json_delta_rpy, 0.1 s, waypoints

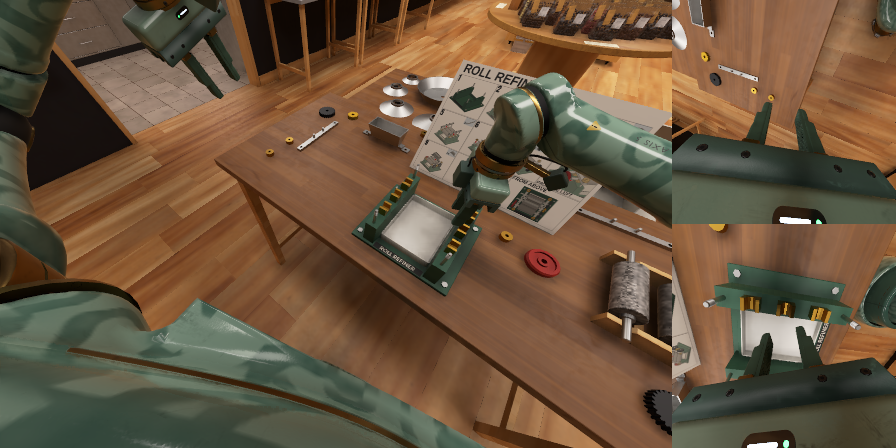R 516 -90 951, 0 0 -100, -99 -11 0, 34. L 462 379 1144, 36 0 -93, -90 26 -34, 34. Base. Camera 150 29 1318, 53 23 -82, 40 -92 0

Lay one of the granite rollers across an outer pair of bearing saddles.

{"right": {"position": {"x": 0.5, "y": -76.2, "z": 0.0}, "rotation": {"roll": 0.0, "pitch": 0.2, "yaw": 14.4}}, "left": {"position": {"x": -0.9, "y": 0.0, "z": -0.7}, "rotation": {"roll": 0.1, "pitch": 0.5, "yaw": 0.1}}, "base": {"forward": 0.1, "left": 0.0, "turn_left": 0.0}}
